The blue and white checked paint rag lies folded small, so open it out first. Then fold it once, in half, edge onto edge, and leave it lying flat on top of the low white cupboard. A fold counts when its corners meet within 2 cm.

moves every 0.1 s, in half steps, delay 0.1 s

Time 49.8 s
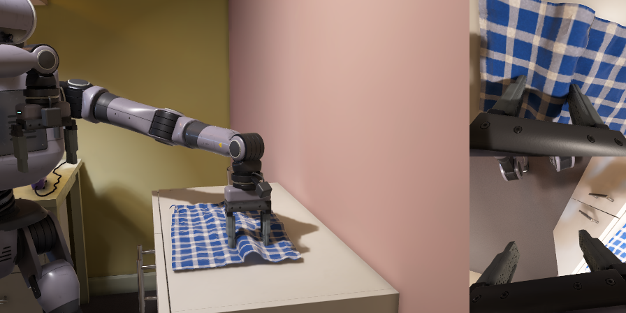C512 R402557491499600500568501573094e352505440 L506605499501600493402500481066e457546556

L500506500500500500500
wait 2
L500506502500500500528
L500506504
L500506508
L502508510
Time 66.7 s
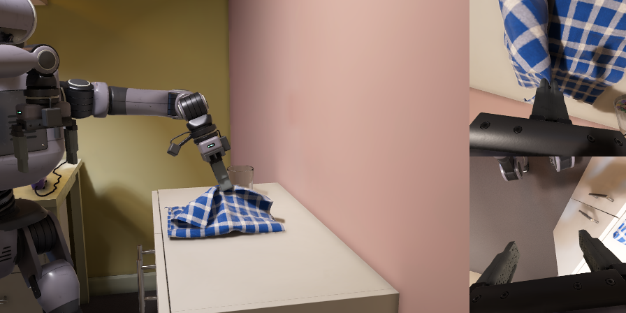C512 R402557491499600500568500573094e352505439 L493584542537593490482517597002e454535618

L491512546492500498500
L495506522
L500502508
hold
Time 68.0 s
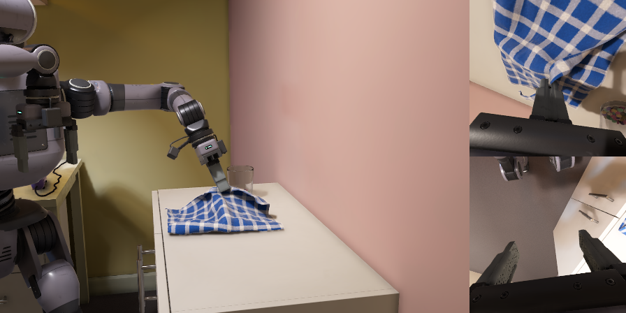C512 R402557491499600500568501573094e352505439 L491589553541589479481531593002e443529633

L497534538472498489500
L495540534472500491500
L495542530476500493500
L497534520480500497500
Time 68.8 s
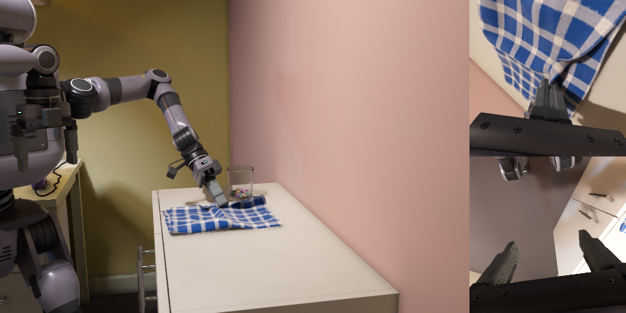C512 R402557491499600500568501573094e352505439 L490601563549576456483557580002e433522642

hold
hold
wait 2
L496496500496500498500
L490492498490500496500
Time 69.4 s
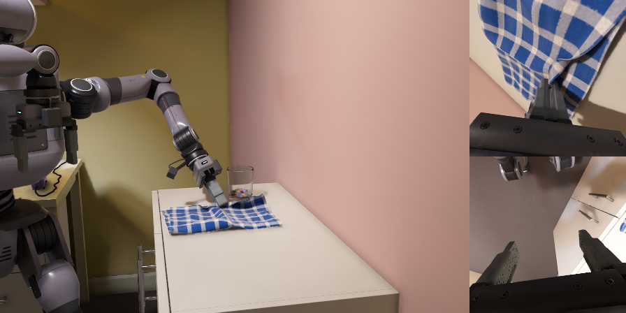C512 R402557491499600500568501573094e352505439 L490601563549575456483557580002e433522642

L486494498486500496500
L482498498484500496500
L484502498486500498500
L488504498490500498500
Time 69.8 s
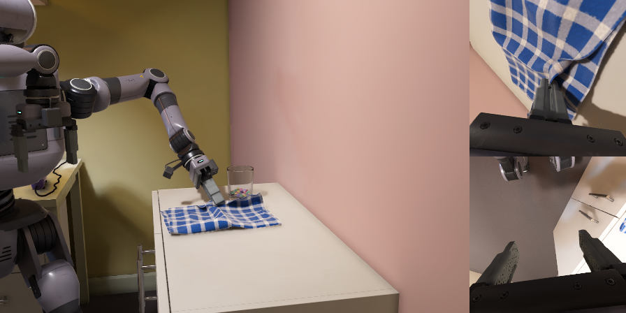C512 R402557491499600500568501573094e352505439 L486600563551569449485566574002e430522644

L494504500
L498502500498500500500
L500500500
hold
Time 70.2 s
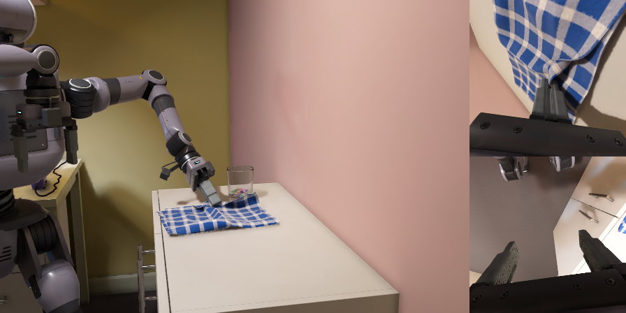C512 R402557491499600500568501573094e352505439 L485601563551567447485568572002e429523645

hold
hold
L510500502506500500500
L518498502510500502500
L524492499516500504500
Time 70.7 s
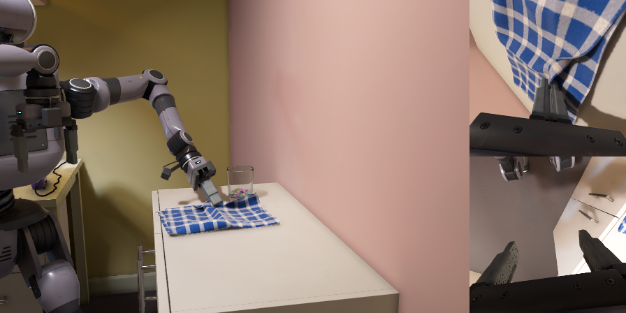C512 R402557491499600500568501573094e352505439 L487601563551570449485565574002e430522644

L526484497518500504500
L516470490514500504500
L508454482510500502500
L501446476508500502500
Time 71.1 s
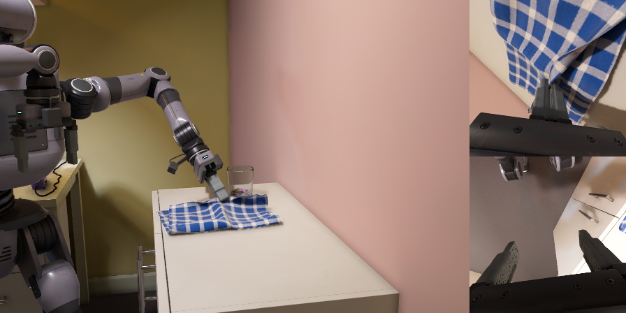C512 R402557491499600500568501573094e352505439 L491594561549576457483557581002e433520642

L499448476506500502500
L491458478504500502500
L482470480e498508504
L474482485
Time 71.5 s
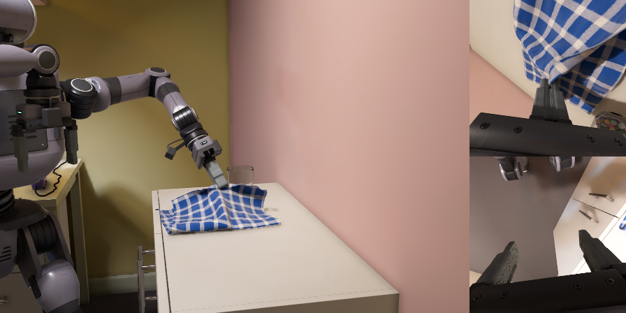C512 R402557491499600500568501573094e352505440 L489585556548578460483553583002e434521642

L474490489
L484496494
hold
hold
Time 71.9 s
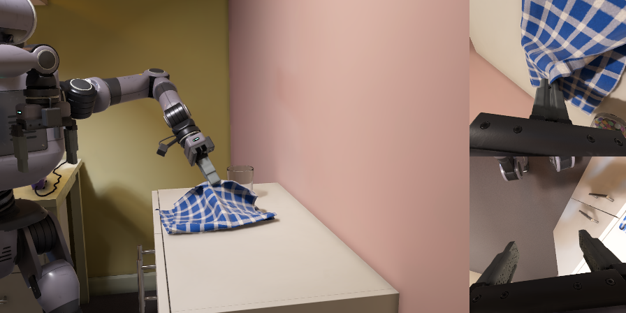C512 R402557491499600500568501573094e352505440 L485584555548578460483554583002e433521642

hold
hold
hold
hold
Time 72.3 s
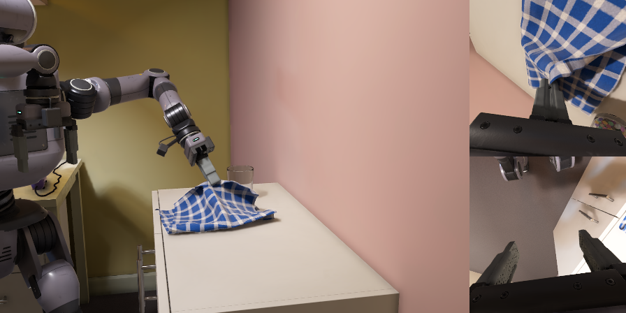C512 R402557491499600500568501573094e352505440 L485584555548578460483554583002e433521642

hold
hold
hold
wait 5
L490504500500494502500
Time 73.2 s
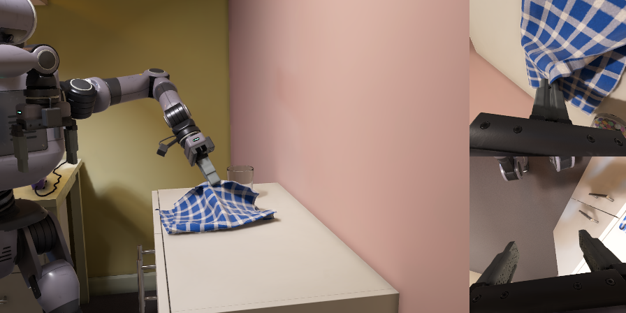C512 R402557491499600500568501573094e352505440 L485584555548578460483554583002e433521642

L482510502496488502500
L478516507494486504500
L478524513492486506500
L485534520490490504500
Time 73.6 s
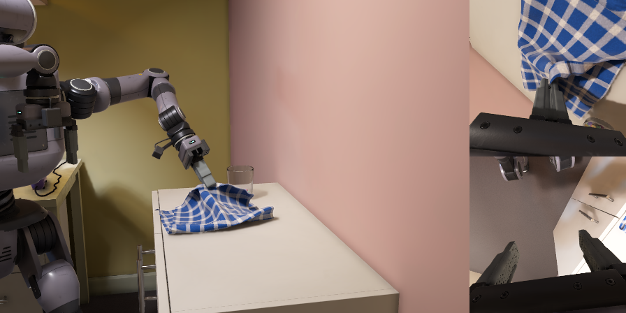C512 R402557491499600500568501573094e352505440 L481587556550578461474556579002e432521642

L491540524486498504500
L497542524486502502500
L501544524486504502500
L502540518486506502500
